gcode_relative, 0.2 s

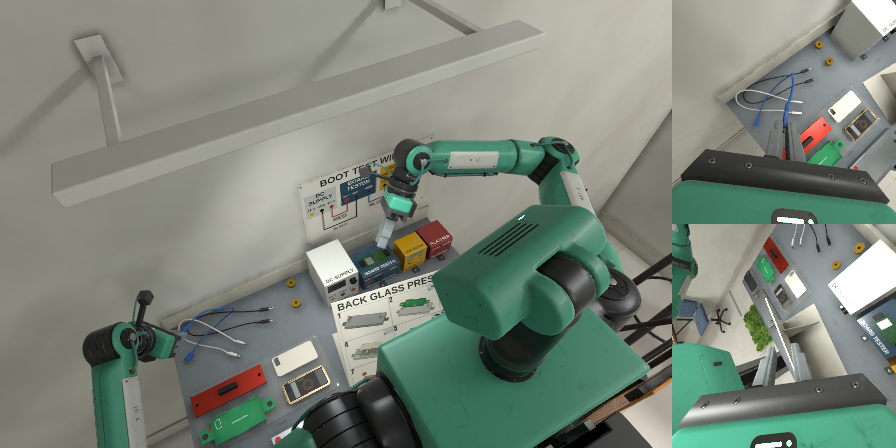R 434 -20 366, -30 53 -79, 78 -34 -52, 22. L 497 501 234, 33 -37 -87, -74 -67 0, 6. Base. Camera -43 288 1108, 59 -24 -77, -43 -90 -5

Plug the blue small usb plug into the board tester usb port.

T1 G91 G1 X27.6 Y18.3 Z32.9 A-3.0 B1.6 C-5.7 S22.5
T2 G91 G1 X-2.6 Y-4.7 Z47.0 A0.0 B0.0 C0.0 S0.0
